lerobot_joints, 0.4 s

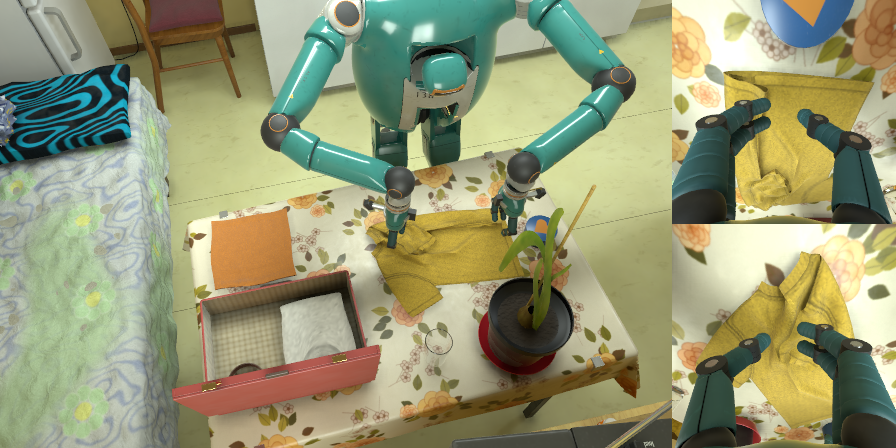R joints 65 53 -66 101 -104 83 86, 440 -189 72, -2 1 -100, -89 45 2, 29, tips 0 -24 145, 12 22 146, -12 22 146. L joints 77 40 -77 90 79 -79 -116, 460 93 67, -1 0 -100, 100 -4 -1, 29, tips 0 24 146, 12 -22 146, -12 -23 146. Torso joints 486. Base. Camera 1165 -416 1290, -55 6 -84, 18 98 -5
{"right_j1.pos": 65.5, "right_j2.pos": 53.4, "right_j3.pos": -66.2, "right_j4.pos": 100.6, "right_j5.pos": -104.2, "right_j6.pos": 83.4, "right_j7.pos": 86.2, "right_grip.pos": 23, "right_thumb_x.pos": 0.0, "right_thumb_y.pos": -23.6, "right_thumb_z.pos": 145.2, "right_index_x.pos": 11.5, "right_index_y.pos": 22.4, "right_index_z.pos": 146.4, "right_middle_x.pos": -11.5, "right_middle_y.pos": 22.4, "right_middle_z.pos": 146.5, "left_j1.pos": 77.1, "left_j2.pos": 39.6, "left_j3.pos": -77.5, "left_j4.pos": 90.1, "left_j5.pos": 79.0, "left_j6.pos": -79.0, "left_j7.pos": -115.9, "left_grip.pos": 23, "left_thumb_x.pos": 0.0, "left_thumb_y.pos": 23.8, "left_thumb_z.pos": 145.7, "left_index_x.pos": 11.5, "left_index_y.pos": -22.5, "left_index_z.pos": 146.4, "left_middle_x.pos": -11.5, "left_middle_y.pos": -22.5, "left_middle_z.pos": 146.4, "t1.pos": 486.0, "forward.pos": 0.0, "left.pos": 0.0, "turn_left.pos": 0.0}

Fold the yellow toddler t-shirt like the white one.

{"right_j1.pos": 67.4, "right_j2.pos": 50.1, "right_j3.pos": -67.1, "right_j4.pos": 93.5, "right_j5.pos": -103.9, "right_j6.pos": 82.7, "right_j7.pos": 75.0, "right_grip.pos": 18, "right_thumb_x.pos": 0.0, "right_thumb_y.pos": -18.9, "right_thumb_z.pos": 144.1, "right_index_x.pos": 11.5, "right_index_y.pos": 18.4, "right_index_z.pos": 145.9, "right_middle_x.pos": -11.5, "right_middle_y.pos": 18.4, "right_middle_z.pos": 145.9, "left_j1.pos": 77.4, "left_j2.pos": 38.3, "left_j3.pos": -77.3, "left_j4.pos": 85.7, "left_j5.pos": 79.1, "left_j6.pos": -78.5, "left_j7.pos": -119.4, "left_grip.pos": 19, "left_thumb_x.pos": 0.0, "left_thumb_y.pos": 19.3, "left_thumb_z.pos": 144.2, "left_index_x.pos": 11.5, "left_index_y.pos": -20.0, "left_index_z.pos": 145.9, "left_middle_x.pos": -11.5, "left_middle_y.pos": -20.0, "left_middle_z.pos": 145.9, "t1.pos": 486.0, "forward.pos": 0.0, "left.pos": -0.2, "turn_left.pos": 0.0}
